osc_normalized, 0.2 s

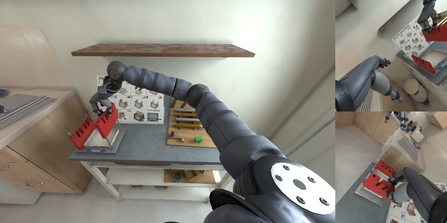R 613 -29 197, 1 0 -100, 59 81 1, 11, tips 16 33 124, 25 59 125, 7 59 125, -10 43 56, -22 42 51. L 694 321 254, 24 -29 -93, -59 72 -38, 96, tips 15 12 123, 21 -106 124, 4 -106 125, -13 -107 122, -28 -104 102. Base. Head -33 39. Camera 122 -47 534, 65 -43 -63, -55 -84 0

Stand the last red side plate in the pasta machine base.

[0.008, 0.001, -0.049, 0.000, 0.000, 0.007, 1.00, 0.000, 0.000, 0.000, 0.000, 0.000, 0.000, 0.000, 0.000, 0.000, 0.000, 0.000, 0.000, 0.000, 0.000, 0.000, 0.000, 0.000, 0.000, 0.000, 0.000, 0.000, -1.00, 0.000, 0.000, 0.000, 0.000, 0.000, 0.000, 0.000, 0.000, 0.000, 0.000, 0.000, 0.000, 0.000, 0.000, 0.000, 0.000, 0.000, 0.000, 0.000, 0.000]
